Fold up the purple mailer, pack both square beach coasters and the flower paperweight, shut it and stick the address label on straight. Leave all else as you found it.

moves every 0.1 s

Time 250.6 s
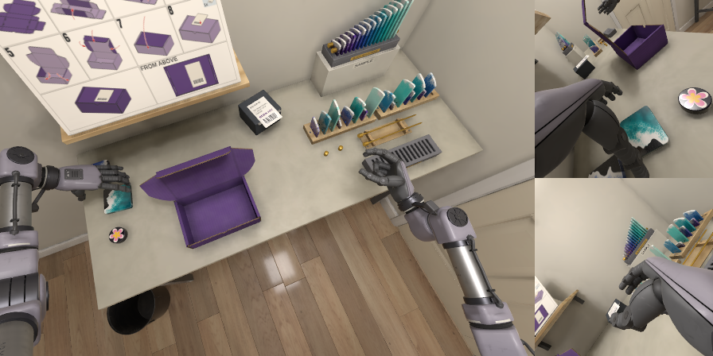C569 R567654323407500538538500593044t515517624i523576626m505576625r489540566l473538559e608635204 L371685311500600500404500472096t515523617i527383618m505383619r483383616l458389596e385623239 E500569

L501500500t500495503i500504501m500501500r501505503l501504503
Lt500507497i500504502m500502501r500502501l500501501
L501500501t500506497i500503502m500503502r500503502l501503502
Lt500501498
hold
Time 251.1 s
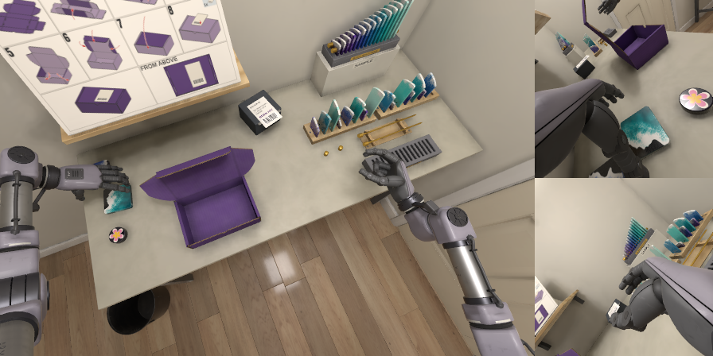C569 R567654323407500538538500593044t515517624i523576626m505576625r489540566l473538559e608635204 L371685311500600500404500472096t516522618i526390622m505388622r483388619l459393599e385623239 E500569

Lt500496501r500501500
Lt500495503m500501500
L500501500t500489504i500506502m500504501
L500506500t500498501i500500499m500501500
L500513500t499500500i500499499
L501521500
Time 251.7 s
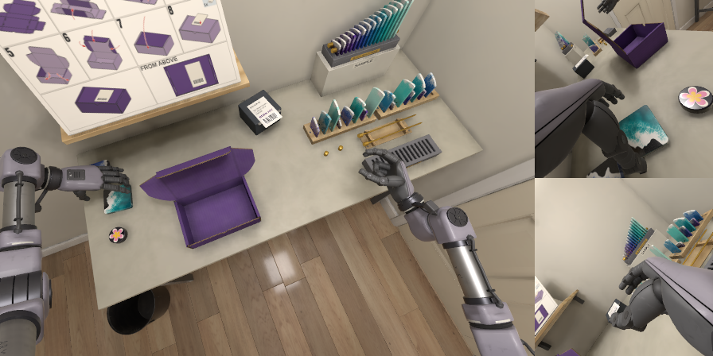C569 R567654323407500538538500593044t515517624i523576626m505576625r489540566l473538559e608635204 L371688311500600500404500472096t515516620i526391622m505390623r483389619l459393599e386624240 E500569

L501526500t500501500m500499500
L500525500
L500520500
L500514500
L500509500
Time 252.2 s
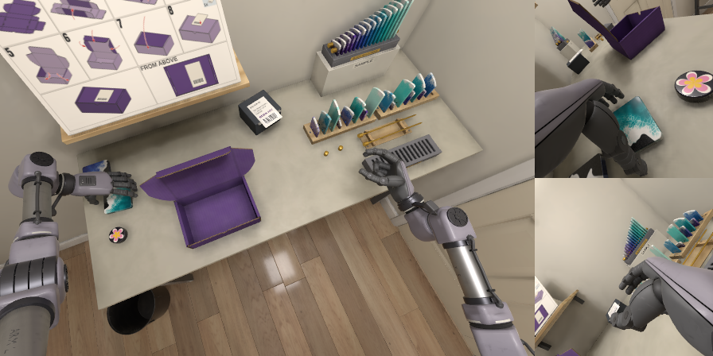C569 R567654323407500538538500593044t515517624i523576626m505576625r489540566l473538559e608635204 L371699311501600500404500472096t515517620i526390621m505389623r483389619l459393599e391624247 E500569

L500505500
hold
hold
hold
Lt500498501i500499500m500502501r500502501l500501501
Lt500495503i500502502m500505503r500505503l501503503
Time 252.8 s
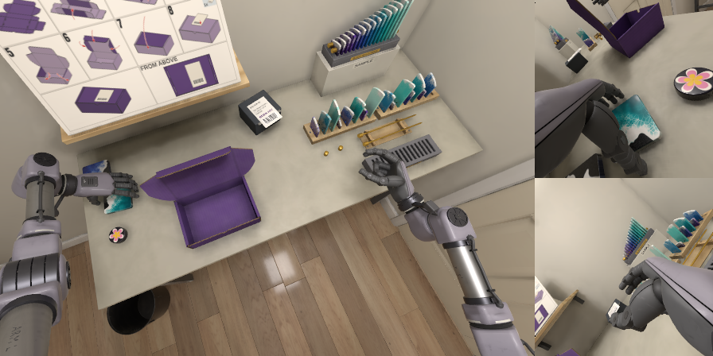C569 R567654323407500538538500593044t515517624i523576626m505576625r489540566l473538559e608635204 L371700311500600500404500472096t515516621i527389621m505390623r483389619l459394600e391624248 E500569

Li500503502
Lt500495502i499505503m500505502r500505502l501504503
Lt500494502i499506503m500506501r501506501l501505503
Lt500496501m500505500l501505503
Li499505502m500504500r500505500
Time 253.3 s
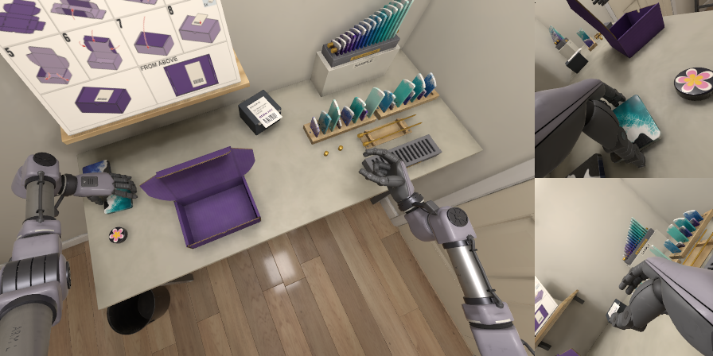C569 R567654323407500538538500593044t515517624i523576626m505576625r489540566l473538559e608635204 L371700311500600500404500472096t515509624i526398626m505398626r484398622l461400605e391624248 E500569

Li500504500m500504499r500504500l501504502
Lt500496501m500504500r500504500l501504502
Lt500493501i500503500m500505500r500504500
Li500504500m500505500r500504500l501503501
Lt499501500i500505500m500505500r500499500l501504502
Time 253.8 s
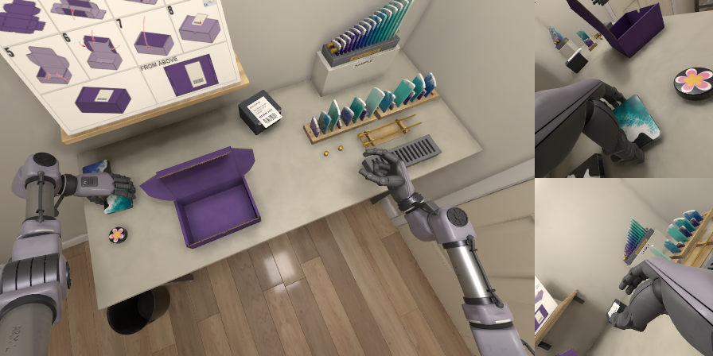C569 R567654323407500538538500593044t515517624i523576626m505576625r489540566l473538559e608635204 L371700311500600500404500472088t516505624i525403626m505403625r485403622l462406607e391624248 E500569

Lt499499500i500499500m500501500r500499500
Lt500490501i500501500r500501500
Lt501481502i500505501m500501500r500501500
Lt501480502i499509501m500505500r500502500
Lt501483502m500506500r500503500
Lt501483501i499511501m500508500
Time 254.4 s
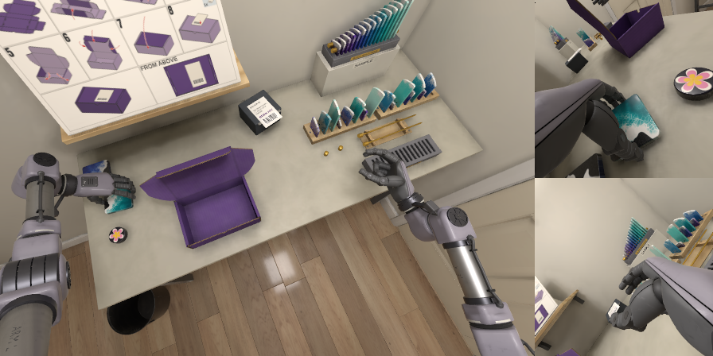C569 R567654323407500538538500593044t515517624i523576626m505576625r489540566l473538559e608635204 L371700311500600500404500472085t515503625i525403625m505402625r485402622l463409608e391624248 E500569

hold
Lm500507500r500504501
Li499509501
L499499500
L499497500
L500493500r500502500
L503484497
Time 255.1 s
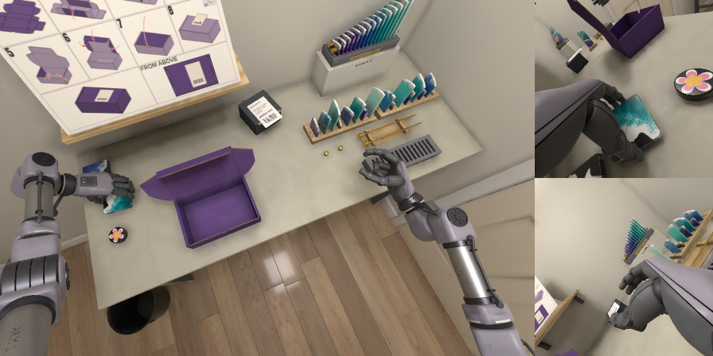C569 R567654323407500538538500593044t515517624i523576626m505576625r489540566l473538559e608635204 L371699311500600500404500472085t515503625i525404625m505403625r485403622l463409608e391624247 E500569

L507477491
L517476481
L526479472500500500500
L534482465
L537484462
